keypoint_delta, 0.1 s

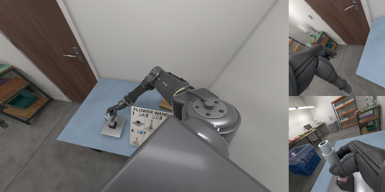R -235 613 281, -22 43 -88, -97 0 24, 20, tips 13 23 104, 19 54 105, 5 57 105, -9 36 47, -18 35 43. L -505 316 159, 0 100 0, 70 0 -71, 81, tips 13 10 103, 18 -89 104, 3 -90 105, -11 -90 102, -24 -88 86. Base. Head -44 51. Camera 741, 0 78 62, 100 0 0

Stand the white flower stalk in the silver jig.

R500502501486501503515501496t501510497i500496498m500494498r500500500l500500500 L500500500 B500500500
